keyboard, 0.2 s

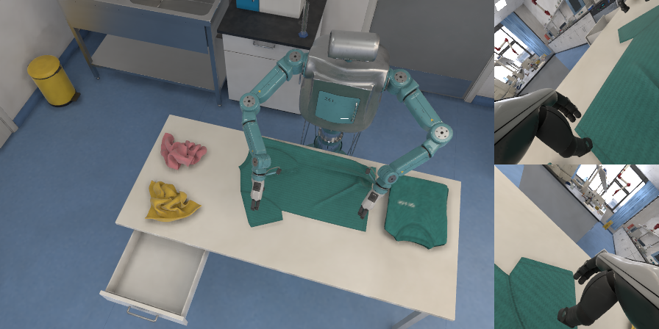R 0 1778 877, 0 100 0, -30 0 -96, 60, tips 15 10 124, 21 84 125, 4 84 126. L 497 1779 825, 0 100 0, 57 0 82, 42, tips 15 -19 124, 21 -75 125, 4 -78 125. Base. Camera 2678, -3 85 52, 100 3 0

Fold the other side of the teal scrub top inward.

R> a4 f11 s19 L> a1 f10 s14 q4 z7 thumb 0 5 0 index 0 -4 0 middle 0 -2 0
